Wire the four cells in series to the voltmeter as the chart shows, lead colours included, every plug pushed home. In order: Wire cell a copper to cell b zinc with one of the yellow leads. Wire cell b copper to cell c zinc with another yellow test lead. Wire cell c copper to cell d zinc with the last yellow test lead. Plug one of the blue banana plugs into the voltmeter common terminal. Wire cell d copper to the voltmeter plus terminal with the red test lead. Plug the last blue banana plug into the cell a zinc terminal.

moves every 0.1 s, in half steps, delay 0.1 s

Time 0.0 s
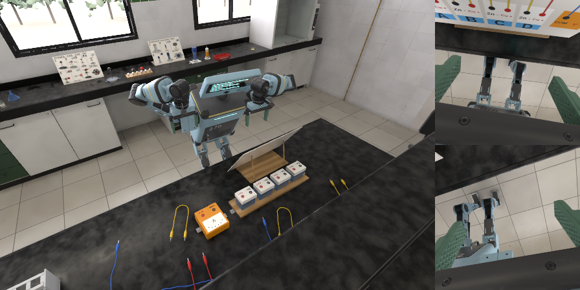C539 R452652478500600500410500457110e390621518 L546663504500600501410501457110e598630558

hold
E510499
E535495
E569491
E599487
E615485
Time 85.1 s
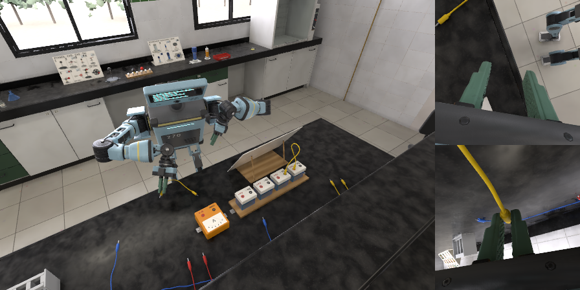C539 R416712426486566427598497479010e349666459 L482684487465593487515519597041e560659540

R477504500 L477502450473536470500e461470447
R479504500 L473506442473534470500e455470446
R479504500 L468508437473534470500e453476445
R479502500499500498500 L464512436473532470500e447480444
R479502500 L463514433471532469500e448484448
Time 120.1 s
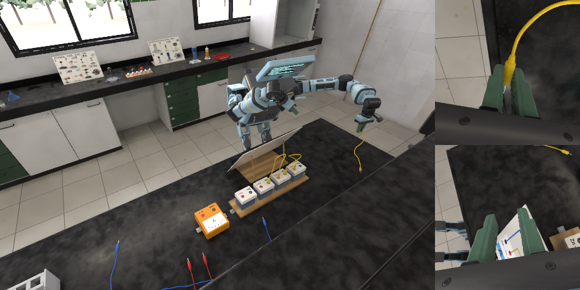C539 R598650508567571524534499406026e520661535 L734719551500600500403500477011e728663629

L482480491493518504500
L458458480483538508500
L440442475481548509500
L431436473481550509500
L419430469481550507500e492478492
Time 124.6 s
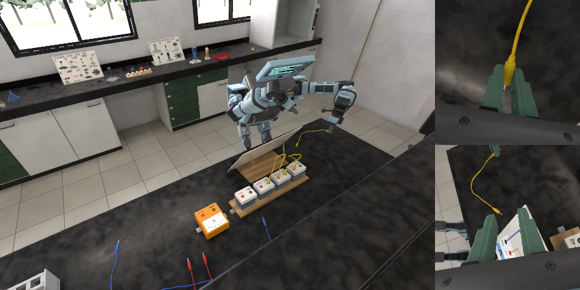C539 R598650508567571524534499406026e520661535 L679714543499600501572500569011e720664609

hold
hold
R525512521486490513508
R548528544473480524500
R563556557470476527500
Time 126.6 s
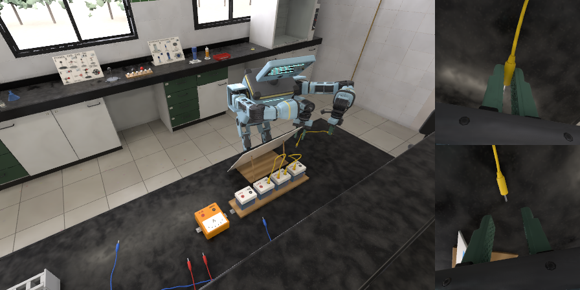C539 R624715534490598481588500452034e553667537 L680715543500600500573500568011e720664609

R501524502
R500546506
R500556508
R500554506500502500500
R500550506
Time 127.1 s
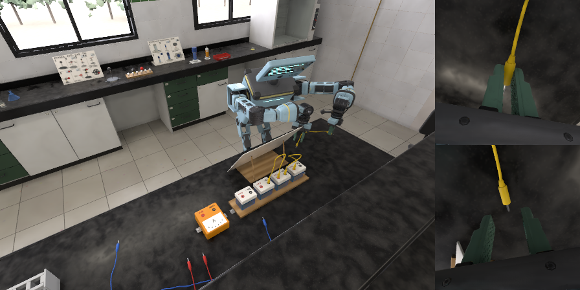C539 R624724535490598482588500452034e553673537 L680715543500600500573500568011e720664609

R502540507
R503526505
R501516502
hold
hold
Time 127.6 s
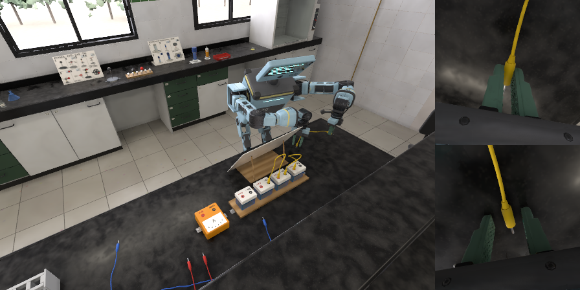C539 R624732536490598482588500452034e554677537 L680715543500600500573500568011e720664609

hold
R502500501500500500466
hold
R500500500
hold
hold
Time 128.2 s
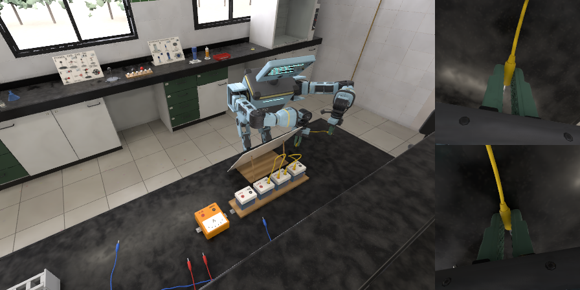C539 R624732536490598482588500452010e554677537 L680715543500600500573500568011e720664609

hold
R500484500500498500500 L499500498499508498500
R501454498500492500500 L496502493496522493500
R504446493498480499500e499466502 L492512483494532490500
R509466484496464501500e498474501 L488526474494536492500
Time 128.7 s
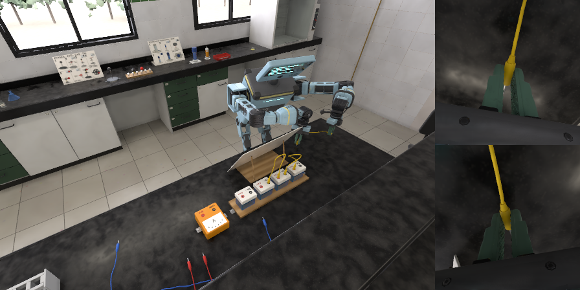C539 R625724536492598480592500461010e553672537 L678717540505600497584498554011e719665607

R517494476495452503500e498488501 L492536462497538495500
R526518474496448501500 L494540453501538498500
R534528482500448500500 L499542452504536501500
R538520498502448501500 L503540457507534504500
R533516509504456499500 L504536470507528506500
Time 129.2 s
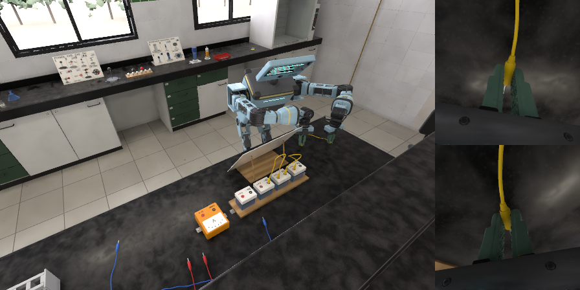C539 R632728531500598478600500504010e555674537 L678726530503600498597498526011e714670599

R518528509504470499500 L502542486503516505500
R507530504502484499500 L501538498
R501518502 L500520500500502500500
L500504500
hold
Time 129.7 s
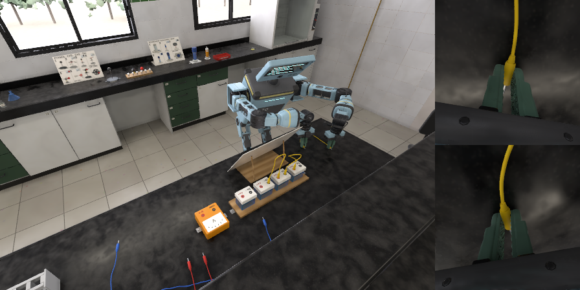C539 R635732533504598480598499519010e556677537 L678733528501600500598499518011e713673597

R500502500
R500502500500500500510 L500502500500498500510
R500502500500500500506 L500502500500498500505
hold
hold
R500502500490500499497 L502498501490500499500
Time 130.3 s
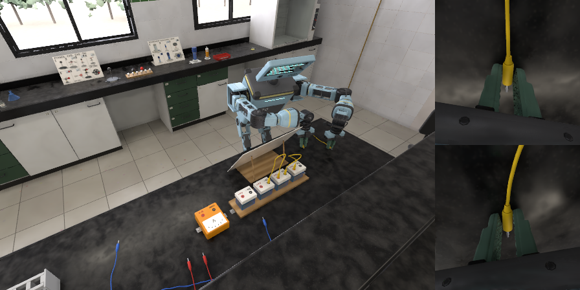C539 R635732533504598480598500519016e556677537 L678733528501600500598499519016e713674597

R499500502470500496500 L502494501470500496500
R499498504457502492500 L501492502454500494500e541494555
R499498504453502491500e509478505 L499492502450500493500
R499498502453500491500 L499494502450500493500
R500498500453500491500 L500494500451500491500
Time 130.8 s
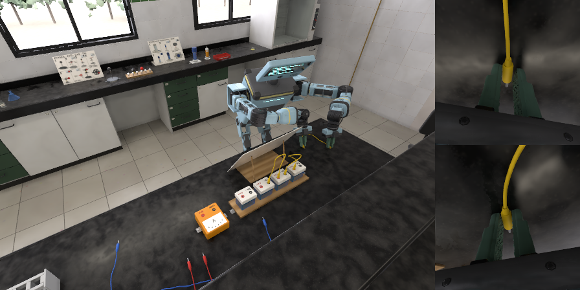C539 R635731533510583446598500519013e557672538 L678731528507592462598500519016e722673610

R501500498453500491503 L500498500453500491500
R501502498452500493500 L499498498450500493500
R499502496464502494500 L501498498450500493500
R501504496484502498500 L501500496451500491500
R501504496496500499497 L501500496463500492500
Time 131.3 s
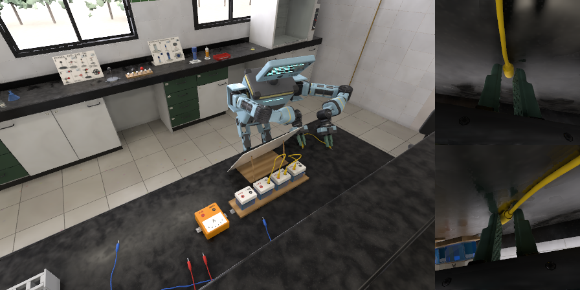C539 R635731533515559420598500518016e564671541 L678731528514566426598500519016e727682620

L501500498480500497500
L501498496
L501500498
hold
hold
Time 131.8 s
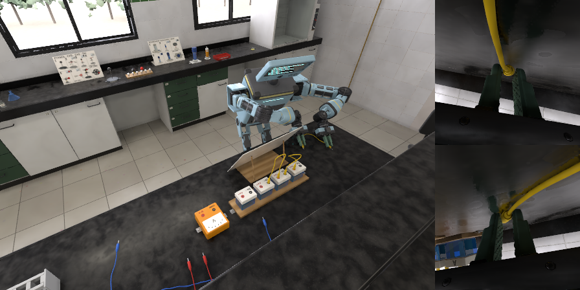C539 R635731533515558420598500519014e564671541 L678731528515559420598500519016e728684621

hold
hold
hold
L501502496
hold
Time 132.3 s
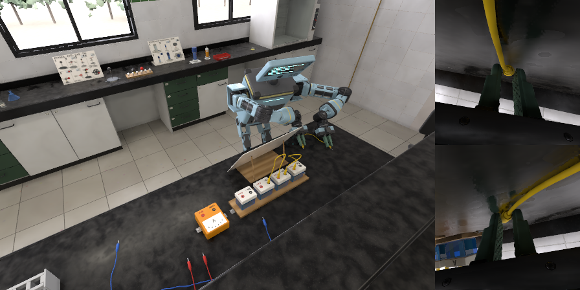C539 R635731533515558420598500519014e564671541 L678731528515559420598500519016e728684621

hold
L500500500
hold
hold
R501504496502500501507
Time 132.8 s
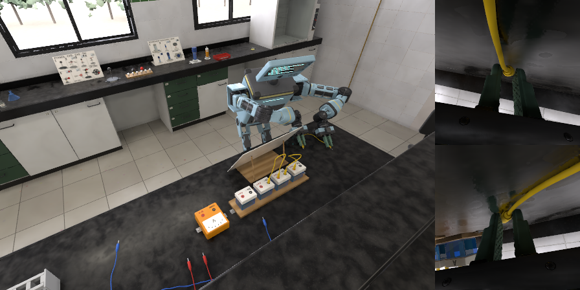C539 R635731533515558420598500519014e564671541 L678731528515559420598500519016e728684621

R502506492
R502506486
hold
hold
R499506489
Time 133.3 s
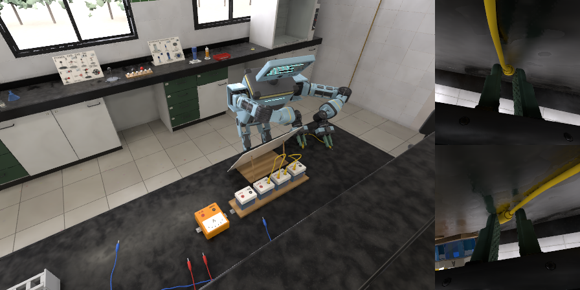C539 R635731533515559421598500519021e564671541 L678731528515559420598500519016e728684621

hold
hold
hold
hold
R501506490 L500502500
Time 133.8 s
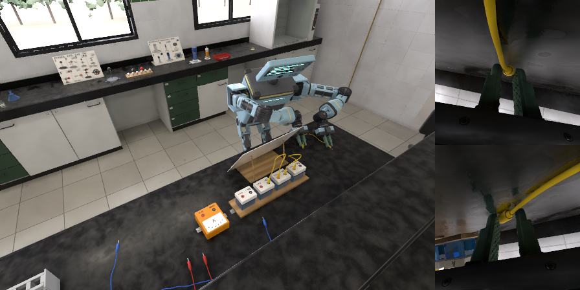C539 R635731532515559421598500519021e564671541 L678731528515559420598500519016e728684621

R502506486 L499502504
hold
hold
hold
hold
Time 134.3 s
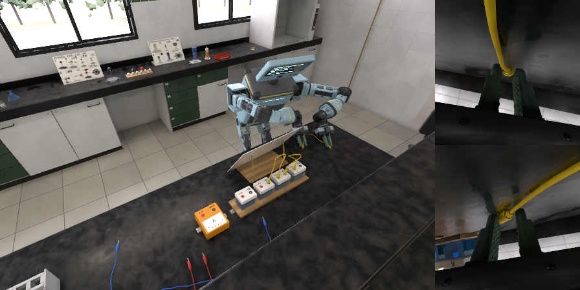C539 R635731531515559421598500519021e563671541 L678731529515559420598500519016e728684622

hold
R500506492500500500479 L501500498500500500485
hold
hold
hold
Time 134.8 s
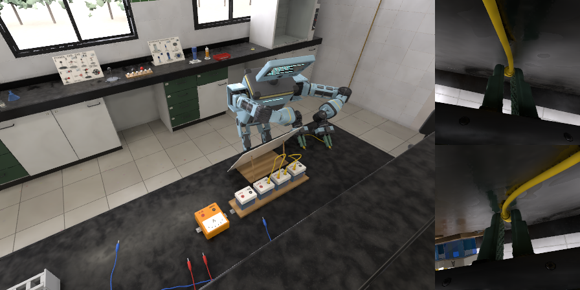C539 R635731531514559420598501518010e563671541 L678731529515559420598500519010e728684622

R501500496502500499500 L502496499
R503478497505504495500e490482497 L501474498502498507500
R502452499511508491500 L499450502504496516500e505470512
R501448504520518481500 L498446508507492529500
R501458504528526473500 L497452510510488540500
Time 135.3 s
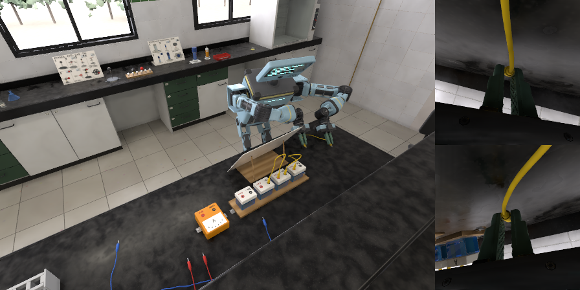C539 R635723531514564425599491511010e560667540 L678722529510562422597512522010e729679624

R503466503531530471500 L500458515514484545500
R508454502531530471500 L500446521516482546500
R509446507531530471500 L501434527519482545500
R509440507531532471500 L501426534519482545500
R511436507531534471500 L502418538521480543500
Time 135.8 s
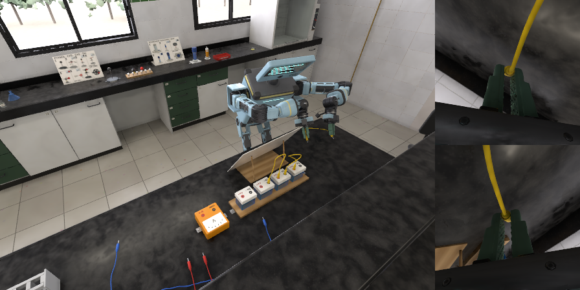C539 R637709532514582444590465473010e556668538 L678704536492575434576547544010e731674632

R514430510531534471500 L501414540522478541500
R515422514530534473500 L502408544524478540500e502468523
R516418517530534473500 L501404548524478540500e498466516
R517414519528534473500 L501400550527476538500e496468507
R517410521528534473500e508454515 L501402550529476537500e495468503
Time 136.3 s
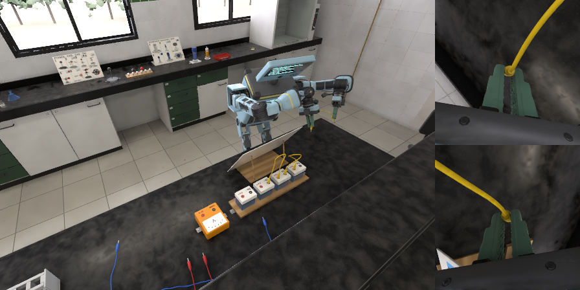C539 R641687536521590463565458436010e558663540 L678678549476582448544557569010e731666637

R519408528530534473500e507442519 L501404550530476535500e492466498
R520402533530534473500e511448522 L500404552530476535500e491464495
R521404537530534473500e515458521 L501408550532476534500e489464493
R520406541530534473500 L501418548535476532500
R521408543530534473500 L500428546536476529500
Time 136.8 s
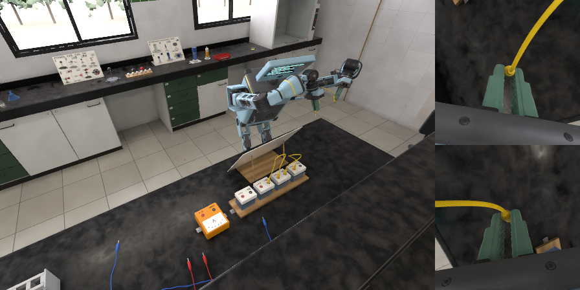C539 R646661546535592480529469410010e562650546 L678653562459584465509542590010e728657636

R522414548530532473500 L498440543536474527500
R522426550531530471500 L498454537536474527500
R519440551531530469500 L498470531538476527500
R515470544533528470500 L496494522539476525500e498494499
R514496533533522472500 L496512515538478521500e501502504
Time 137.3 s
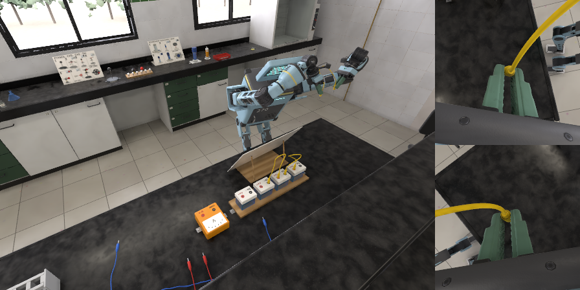C539 R651646558552585491499490400010e563646548 L678645571447582481482511598010e727652635

R508506517522512481500 L500510508523486513500
R502504507508504494500 L501504502509496505500
hold
hold
hold
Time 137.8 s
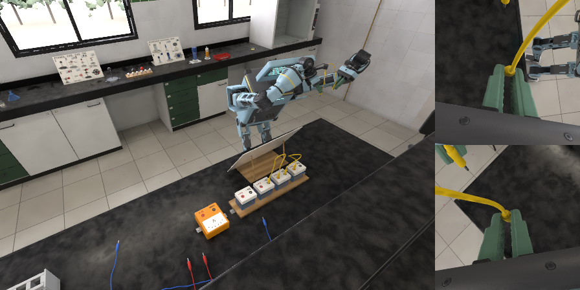C539 R652647560559581496493500400010e562650546 L678646572443581486476499597010e727653635

hold
R501502498
R501502498
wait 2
R500496500 L500496500
R499484502e503492503 L499484502498500499500e501506480
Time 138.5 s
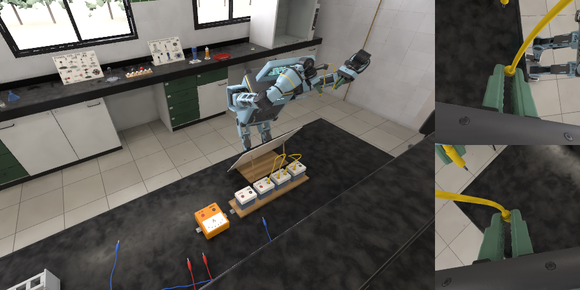C539 R652647560559581496493500400010e562650546 L678646572443581486476499597010e727653635

R499466504498500499500e509482505 L499466504e501504467
R499452504e510470509 L499454502e496488468
R499446502498500499500e511462513 L499446502e491478466
R499448502e509462513 L499446502498500499500e490476470
R499450502e506460514 L499450502e491470481
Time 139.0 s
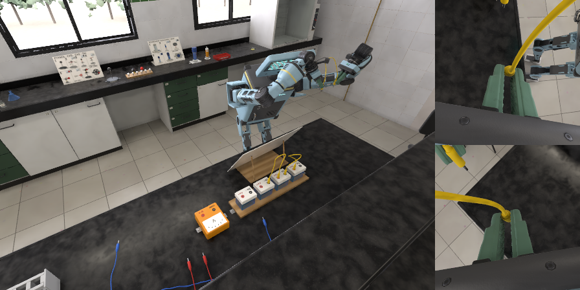C539 R652635561559581495493499400010e565642549 L677635572443581485476501597010e725649626

R499454502e503460513 L499454502e491466489
R499462502e501466511 L499462502e490470491
R499464502498500499500e501470511 L499466502e493472494
R500466500e501470513 L498468499e491474495
R500468500e499470512 L500466500e489474495
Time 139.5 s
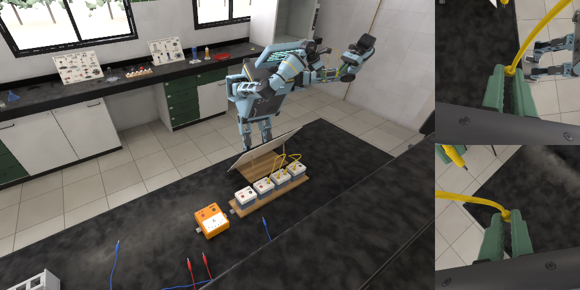C539 R652623561559580494493498400010e565632552 L677623573443581485476502597010e723641624

R500470500e500472515 L500468500e490472497
R501472498e500474516 L500472500e491470504
R501474496e499474520 L501474496e490466512
R502482494502500501500e498480522 L502482492502498501500e490464520
R503500490504502501500e503500513 L503500490e494482513
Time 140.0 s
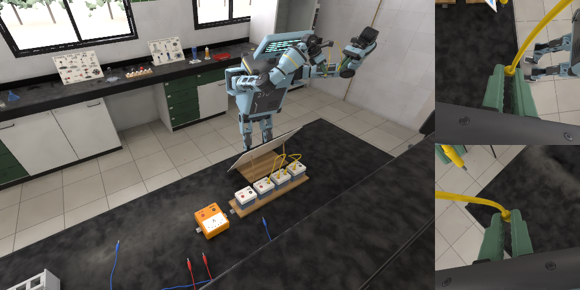C539 R652616561559580495493498400010e565625557 L677615573443581485476501597010e720632626

R503510490504502501500 L502510492502500501500e499500502
hold
hold
hold
hold
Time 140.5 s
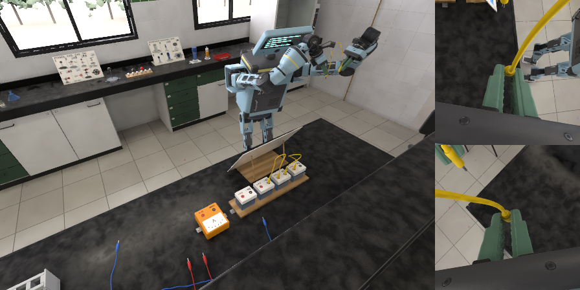C539 R652617560559581496493500400010e566626558 L677616571443581486476500597010e720633626

B500499500
B501497500
B503495499
L498498499 B504492499
B504490499
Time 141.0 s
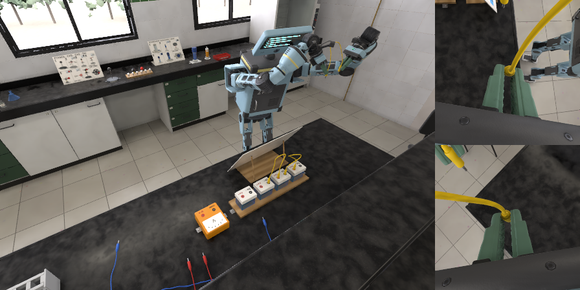C539 R651617559559581496492500400010e564626556 L676616570443581486476500597010e718633624

B505487499
B506485499
B508483499
B509481498
B509479498
